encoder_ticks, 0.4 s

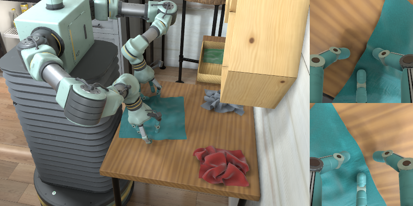R joints 96 45 -122 133 -150 78 37, 427 -190 23, 34 6 -94, -72 -63 -30, 45, tips 0 -31 147, 27 16 147, -26 15 146. L joints 86 20 -109 134 -159 110 62, 380 71 23, 34 5 -94, 89 -36 30, 45, tips 0 31 147, 27 -15 146, -25 -15 146. Torso joints 261. Base. Camera 622 -1022 846, -16 77 -62, 98 21 0
3144,2559,664,3566,341,2932,2474,45,0,-31,147,27,16,147,-26,15,146,3026,2274,809,3570,243,3296,2755,45,0,31,147,27,-15,146,-25,-15,146,261,0,0,2048

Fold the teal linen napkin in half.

3141,2548,674,3531,362,2916,2457,47,0,-31,147,27,16,147,-29,16,147,3028,2288,813,3542,256,3271,2729,47,0,31,147,27,-16,146,-28,-16,147,261,0,0,2048
